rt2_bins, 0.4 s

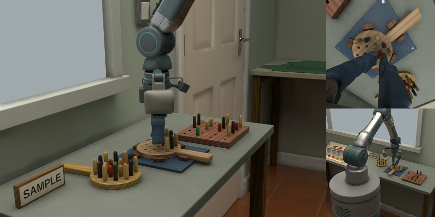R 621 -53 875, -1 1 -100, -44 90 2, 8. Base. Camera 236 839 1200, 37 -90 -25, -93 -38 -2

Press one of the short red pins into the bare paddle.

0 128 128 126 128 128 128 254 128 128 128
